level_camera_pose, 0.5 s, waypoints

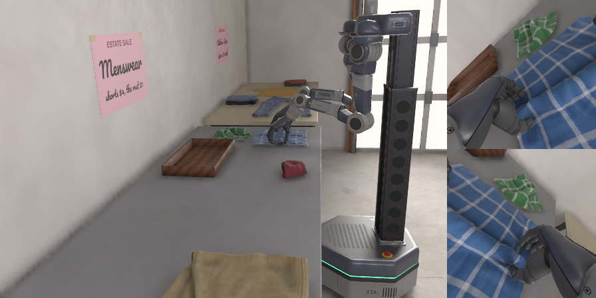R 296 582 2174, -2 100 0, -98 -2 18, 47, tips 15 16 124, 21 77 125, 4 78 125, -13 75 122, -27 78 109. L 251 581 1954, -3 100 1, 98 3 -21, 47, tips 15 -16 124, 21 -78 125, 4 -78 125, -13 -78 122, -27 -81 110. Base. Camera 1357, -2 30 95, 100 5 0
R574645793498600500402498518047t500500500i500500500m500500500r500500500l500500500 L563645739497600501598503479047t500500500i500500500m500500500r500500500l500500500 B500500500

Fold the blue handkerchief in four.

R573646794497600500402497517023t501516498i500490499m500495499r500495500l500495500 L562646738497600501598503479027t501485498i500509500m500505500r500508500l500508500
